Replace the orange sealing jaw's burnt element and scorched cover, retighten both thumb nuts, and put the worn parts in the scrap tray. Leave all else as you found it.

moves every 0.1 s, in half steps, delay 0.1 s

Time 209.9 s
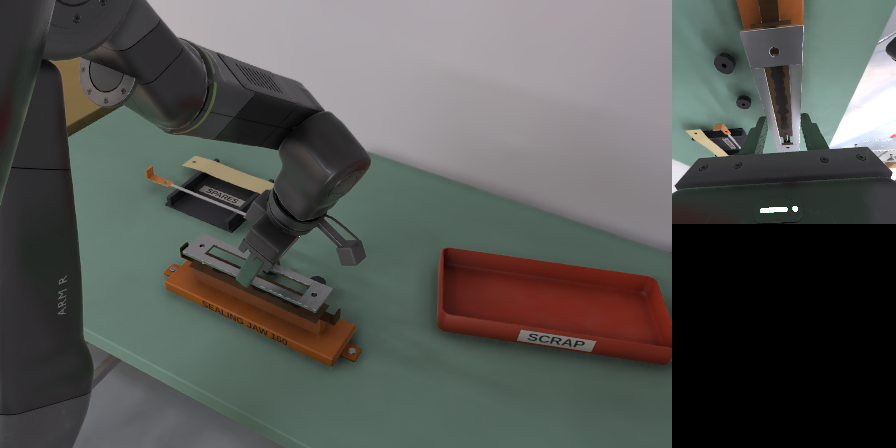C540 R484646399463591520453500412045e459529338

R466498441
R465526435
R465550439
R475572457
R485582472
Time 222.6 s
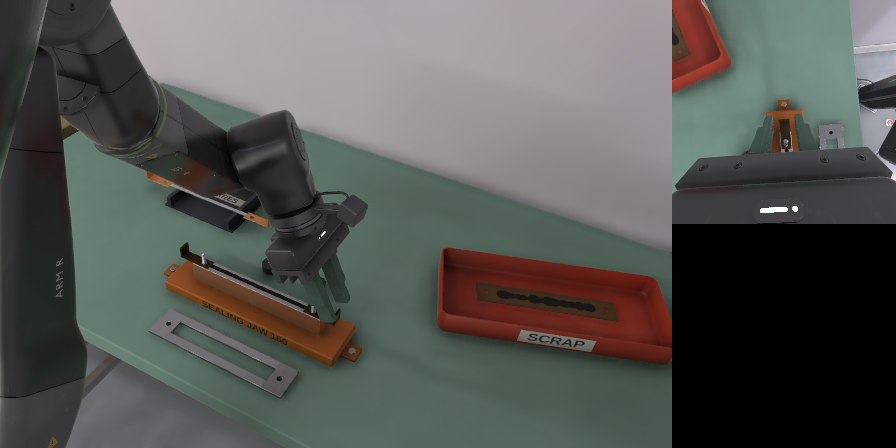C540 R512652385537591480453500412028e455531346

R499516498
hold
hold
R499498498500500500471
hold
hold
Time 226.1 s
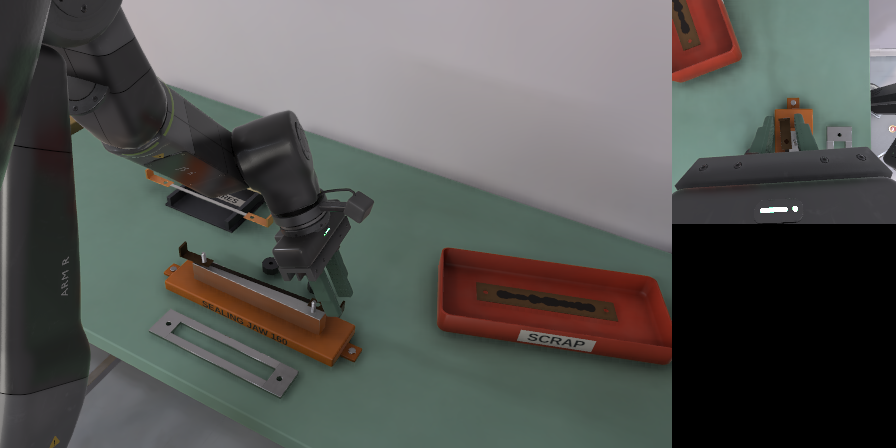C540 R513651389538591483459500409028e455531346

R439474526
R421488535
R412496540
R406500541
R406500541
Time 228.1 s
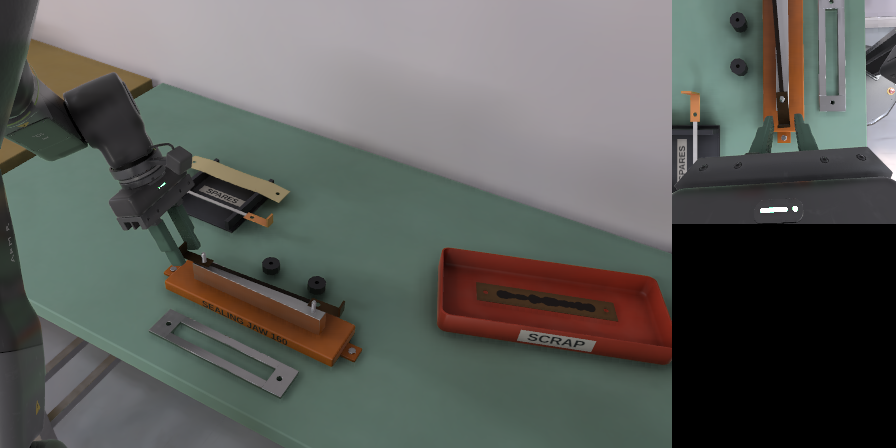C540 R458656413538591483459500409028e431537359

hold
hold
hold
hold
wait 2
R501490497502500504500
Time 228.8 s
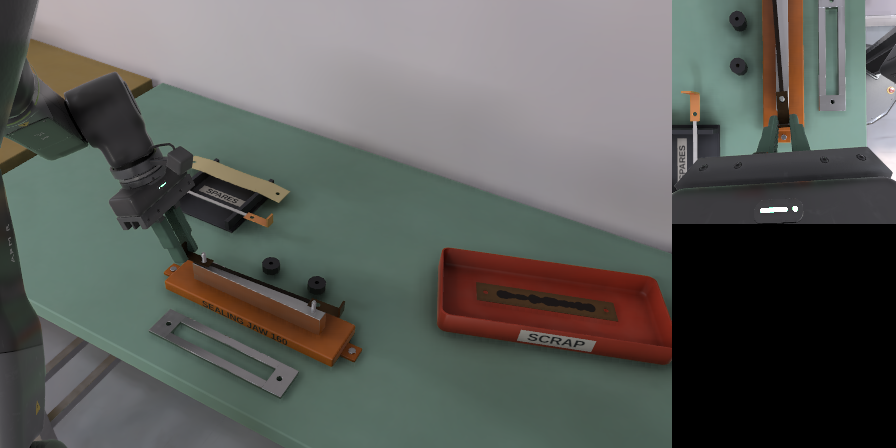C540 R458656413537591484459500409015e431537359

R501480497504500507500
R501468497506500511500
R499462498506500511500
R499464498501500502500
R497458499496500488500
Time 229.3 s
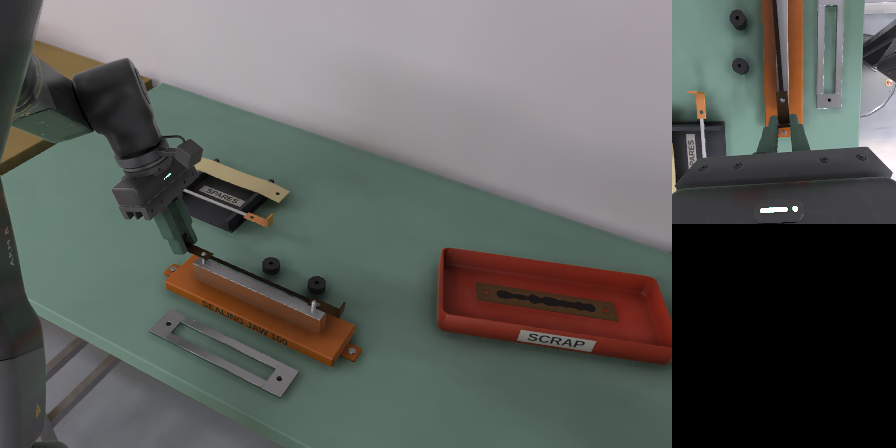C540 R458651413529595487459500409015e433534354

R494460501493496483500
R493476499492494484500
R499492498494498489500
hold
R501500497
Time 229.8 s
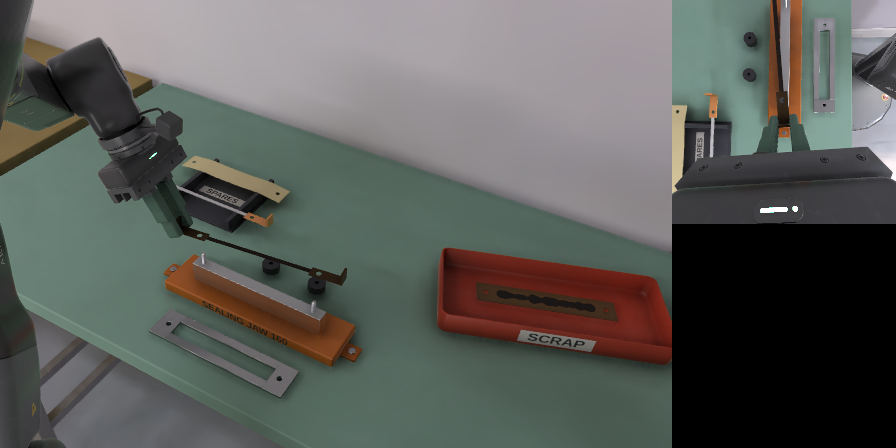C540 R458644414541590483461500408015e431533353

hold
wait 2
R505490497
R516482496500498500500
R544484493500496500500
R570492490500496500500
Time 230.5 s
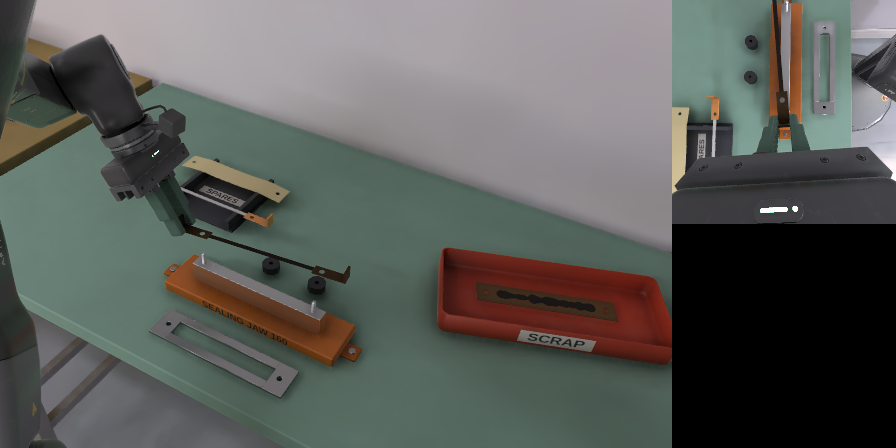C540 R459643413541590483462500408015e432533352

R589498489500494500500
R600500488500492500500
R604498488500494500500
R603498489502494499500
R603498489503492501500
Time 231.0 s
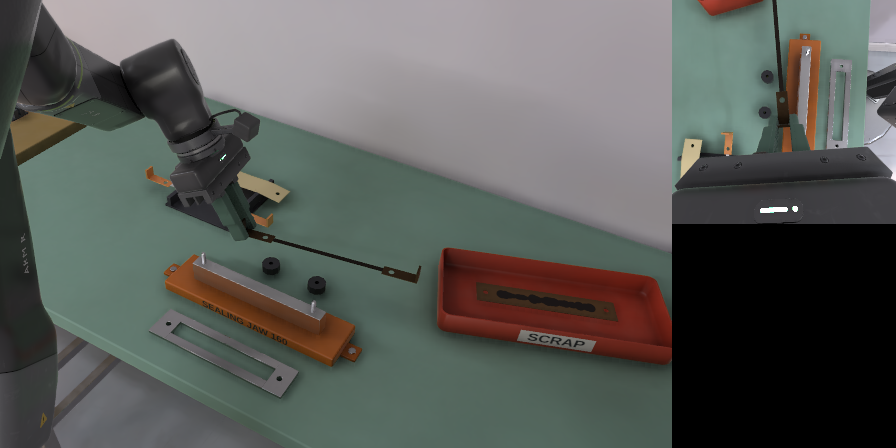C540 R483642411540590485467499406015e442532351

R602498487500492500500
R602498487500494500500
R603498489500494500500
R603498489502492499500
R603498489502492499500
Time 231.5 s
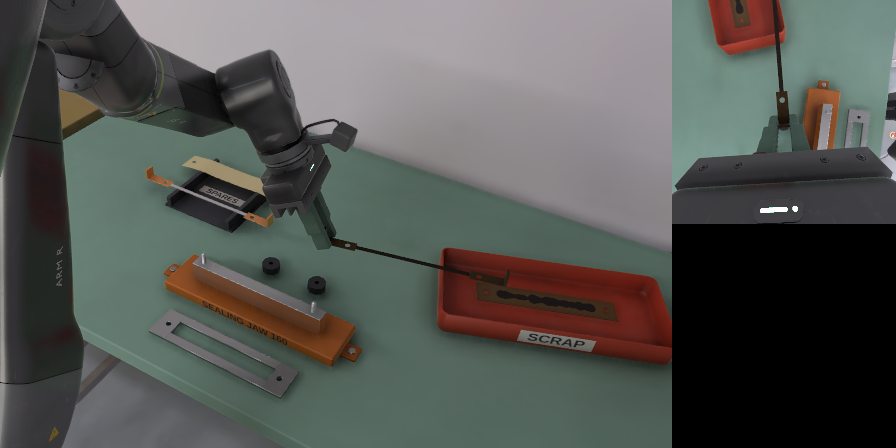C540 R511642409540591488473499404015e453533351

R602498487500494500500
R602498487500494500500
R600498488502494499500
R600502488502494499500
R598514489500492500500
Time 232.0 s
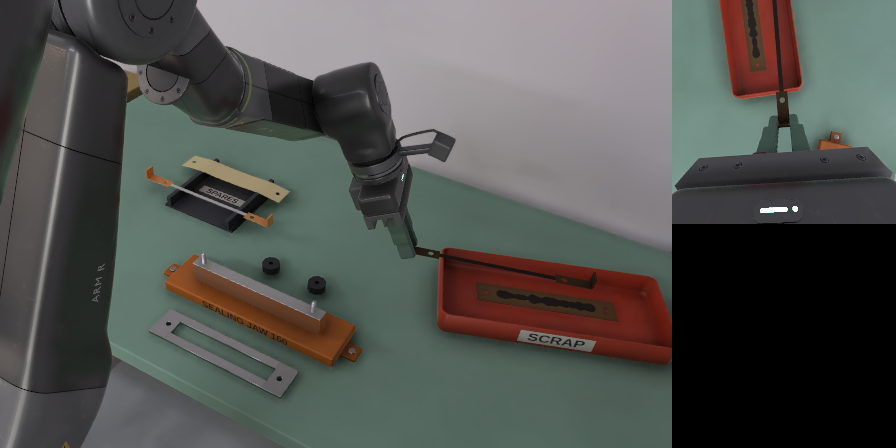C540 R540642406540591491479500402015e467537353

R592532490500494500500
R575556492502496499500
R555574493502496499500
R531578495
R512570498499498498500
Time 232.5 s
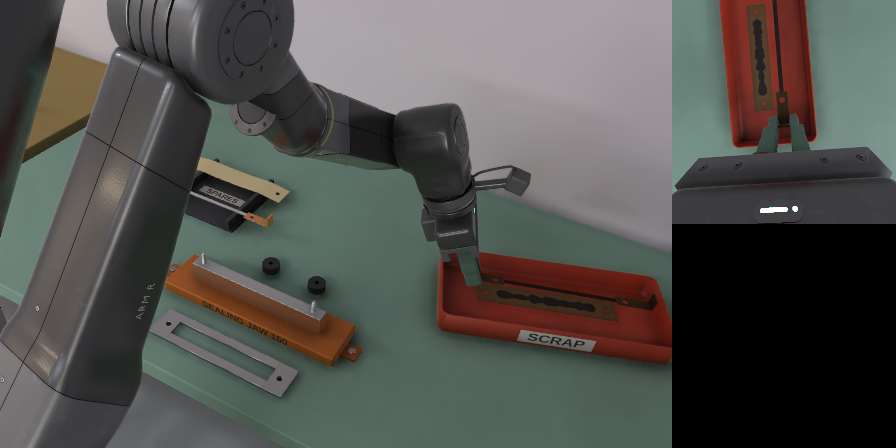C540 R563654404539592494484500401015e482547359

R502550499
R497530499500500500510
R497512499502500499509
R499502498
R499498498500500500500
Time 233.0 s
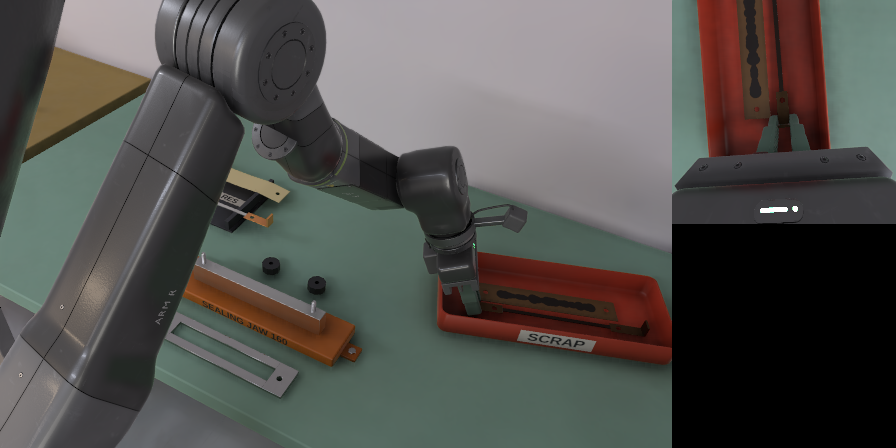C540 R564666404540591494485500401015e487552364

hold
hold
R497480499
R497456499
R496430500
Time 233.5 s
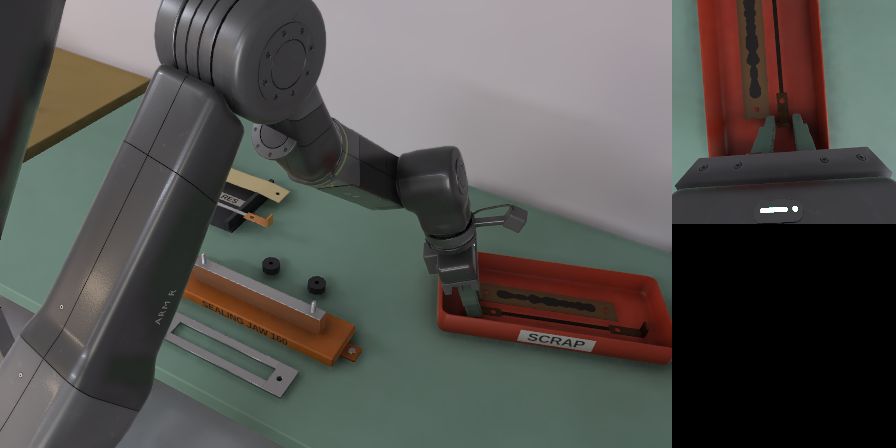C540 R564665404540591494485500401024e487552363

R489414506503500501504
R467410515508502502500
R446418526513502507500
R423442539518502509500
R409468546521504509500
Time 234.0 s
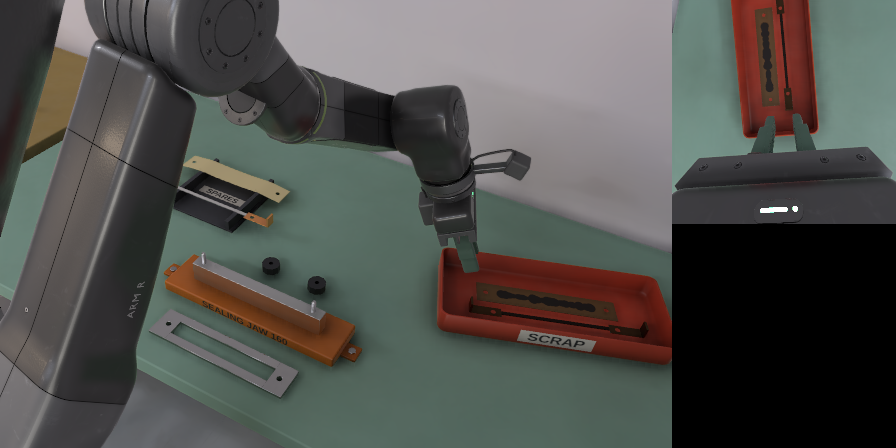C540 R559646406539592498484504401024e477542355

R402486550522504511500
R402494550522504511500
R399496549521504514500
R399496549517504516500
R400496551516504517500
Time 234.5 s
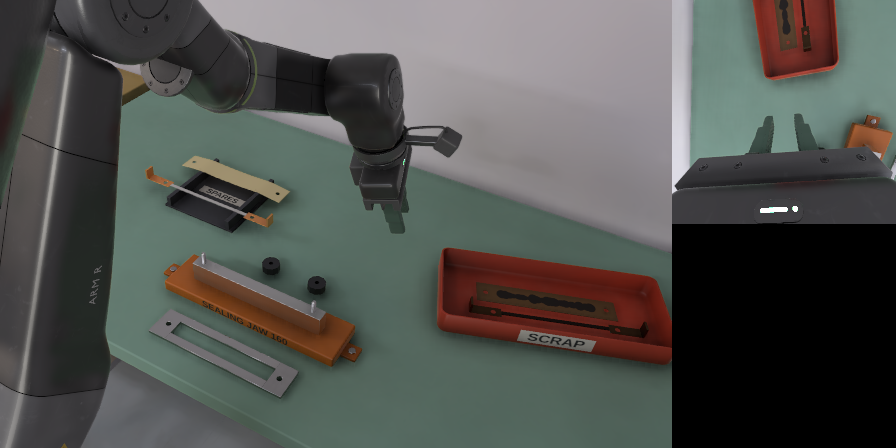C540 R532639420528594516479523405028e464535351

R400496551514504518500
R401498548512504518500
R401500548510504519500
R402498550507504521500
R400498551505504522500
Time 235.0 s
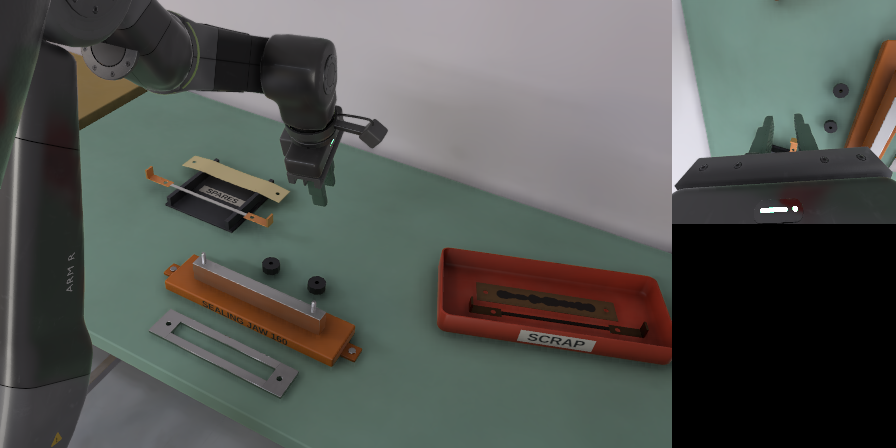C540 R504639434514595527471530409028e455533351

R400500551503504523500
R401502548502504526500
R402500550501504527500
R402500550498504526500
R399502549496504527500
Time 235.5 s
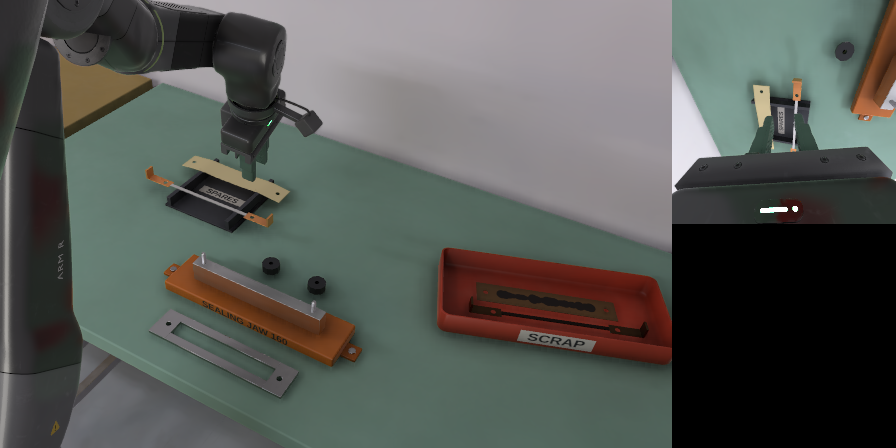C540 R477639447494596529461524411028e450536357

R401502548494504528500
R404506549493502529500
R407514547490502528500
R421536539493502524500
R443556528496502518500
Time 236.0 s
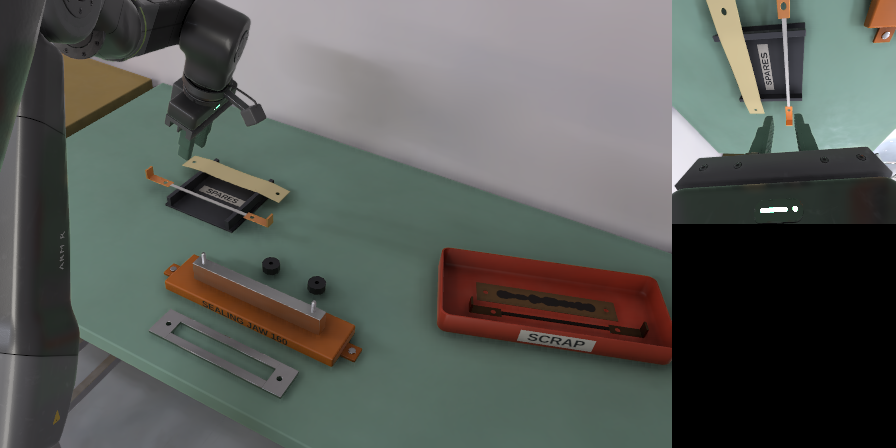C540 R450641461471593522454507411028e445543369

R468556512497502511500
R488544502
R497522499
hold
hold
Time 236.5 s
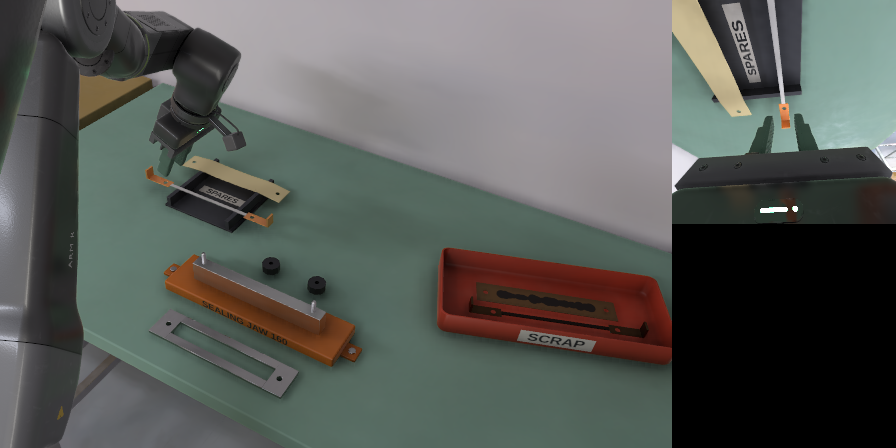C540 R442654465463591520453500412028e444549377

R501498497
hold
R501498497
hold
R501498497
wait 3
R496508500
R489520501
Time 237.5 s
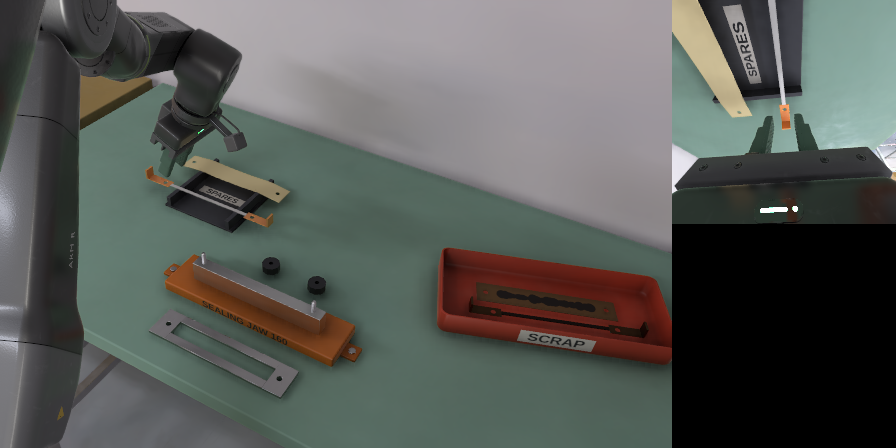C540 R442654465463591520453500412028e444549377

R484530504
R485534506
R487532505
R488524504
R491512500
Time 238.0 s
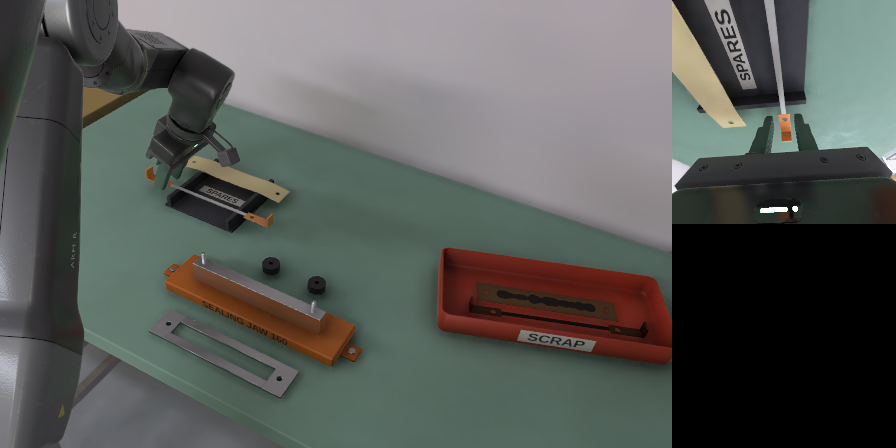C540 R439662467463591520453500412028e443553382

hold
R499498498
R499498498500500500472
hold
hold
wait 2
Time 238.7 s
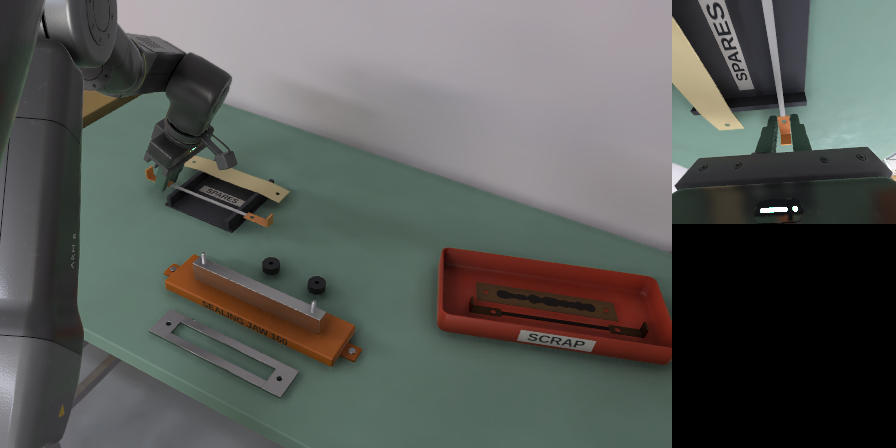C540 R438664467463591520453500412015e443554383

hold
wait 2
R501480497
R501460497
R502434492
R506416481
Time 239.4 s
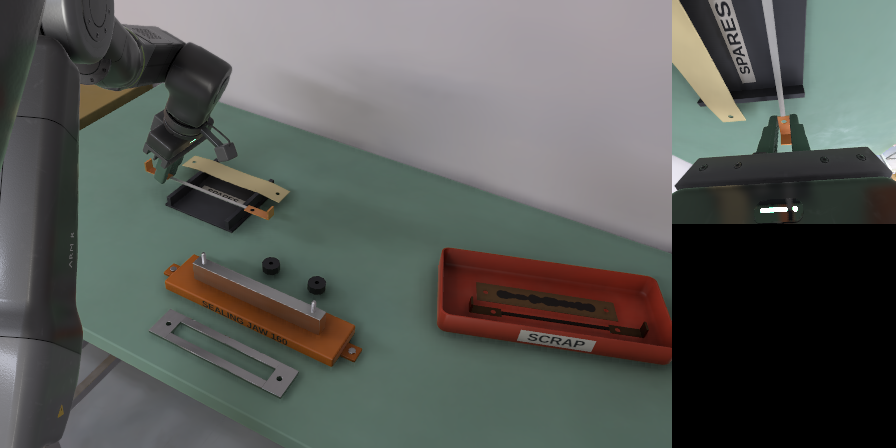C540 R438658467463591520453500412015e443552381

R517416459
R526432439
R533458421
R540478409499500498500
R542492405
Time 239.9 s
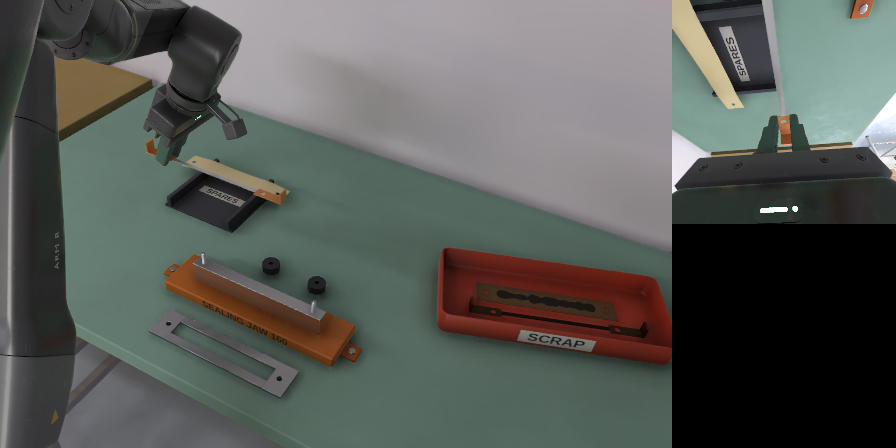C540 R445641452463591520452500412015e445540366

R542496405
R542498403
R541498402
R542500403499500498500
R542502408
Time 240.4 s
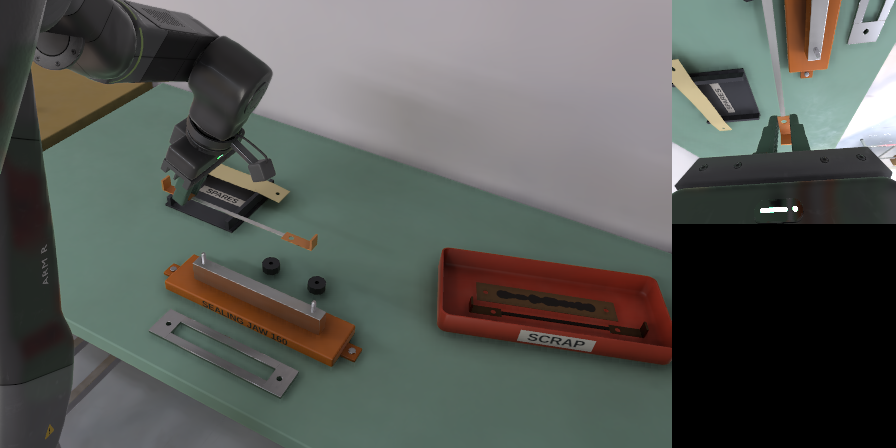C540 R457641427463591520452500412015e448531348

R535514420
R525530441
R513538466
R506536486
R502522495499500498500
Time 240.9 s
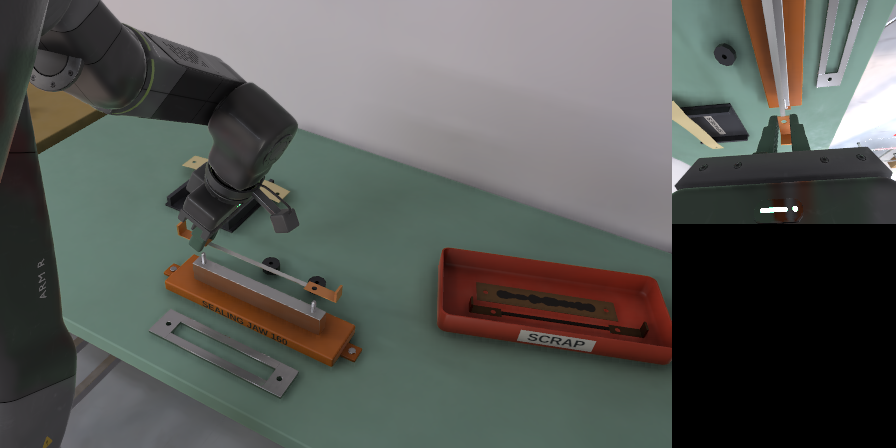C540 R465647411464591520452500412015e451529341

R499506498
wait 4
R497498499
hold
R497500499
hold
